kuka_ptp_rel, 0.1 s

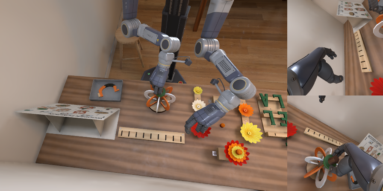R joints -19 26 -40 84 -16 -88 62, 447 74 181, -1 -1 -100, 100 -9 -1, 35, tips 15 22 124, 23 71 125, 6 72 125, -10 41 62, -22 40 56. L joints 11 33 18 74 36 -79 -86, 613 285 242, 40 5 -92, -58 79 -21, 71, tips 15 -4 124, 24 -90 125, 6 -89 125, -10 -40 66, -21 -39 60. Torso joints 755. Base. Camera 834 150 908, -39 -18 -90, -35 94 -4

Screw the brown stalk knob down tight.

R: PTP_REL {A1 4.89, A2 -1.25, A3 -1.22, A4 1.72, A5 6.42, A6 4.96, A7 -13.36}
R: GRIP(35.2)
R: SET_ring({ring_x 0.0, ring_y -0.2, ring_z 1.3})
L: GRIP(70.5)
